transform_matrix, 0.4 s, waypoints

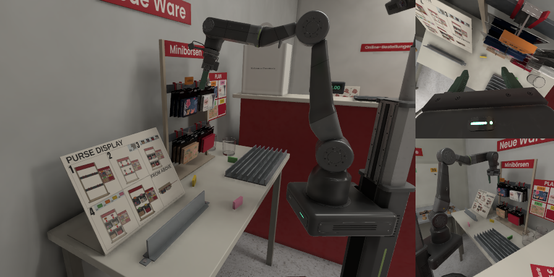R 540 -245 445, 27 4 -96, 3 -100 -3, 76. Base. Camera 534 813 524, -2 -96 -29, -100 2 1
matrix: 0.963 0.031 0.269 0.540 0.021 -0.999 0.038 -0.245 0.270 -0.031 -0.963 0.445; gripper: 0.076
base: 0.000 0.000 0.000

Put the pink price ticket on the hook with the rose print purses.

matrix: 0.854 0.463 0.239 0.517 0.433 -0.885 0.169 -0.204 0.290 -0.041 -0.956 0.374
